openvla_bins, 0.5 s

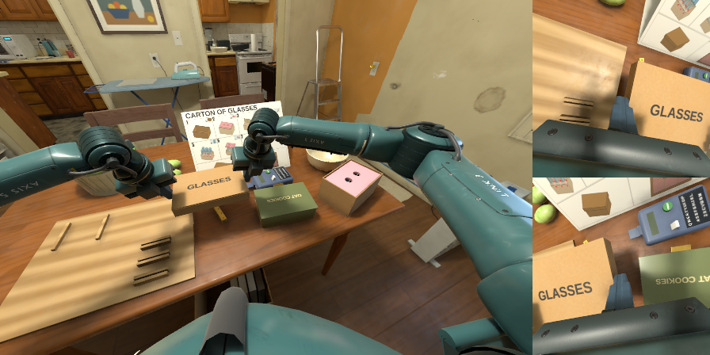R -61 0 553, -27 54 80, 93 -6 36, 0. L -270 46 496, 6 46 88, 93 -35 13, 0. Base. Head -9 40. Camera 1273, 0 -77 -64

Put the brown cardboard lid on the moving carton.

128 128 128 128 128 128 0 128 128 128 128 128 128 0 127 124 128 128 128
